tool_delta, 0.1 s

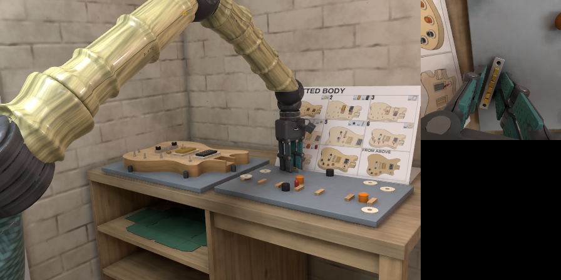R 234 340 1229, 0 100 0, -87 0 -50, 27. Camera 1257, -1 20 98, 100 6 0

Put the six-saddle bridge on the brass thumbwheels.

R500500499500500500473
